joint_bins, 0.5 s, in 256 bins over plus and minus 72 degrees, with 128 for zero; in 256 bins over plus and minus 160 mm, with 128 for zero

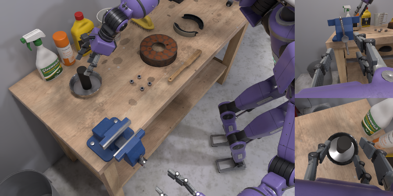R joints 132 45 -108 63 94 -45 -139, 868 -43 1037, 59 11 -80, 19 -98 0, 72. L joints 28 38 40 77 -64 78 -74, 582 443 925, 71 -71 0, -70 -70 11, 60. Torso joints 407. Camera 669 692 1829, -4 -57 -82, -100 8 0

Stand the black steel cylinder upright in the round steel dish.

140 138 128 145 128 120 134 161 128 128 128 128 128 128 128 120 128
